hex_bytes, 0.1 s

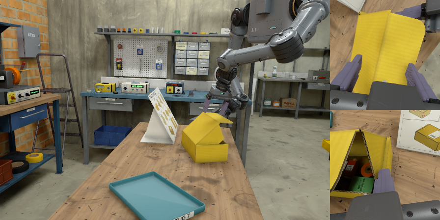R 232 381 1432, -79 51 -35, -40 1 92, 0. L 254 266 1310, -21 95 24, 96 15 25, 86. Base. Camera 482, 1 20 98, 100 -3 0

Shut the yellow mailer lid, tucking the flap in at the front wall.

7FF7FA7F2800800800FF3800800800800800800170800800800
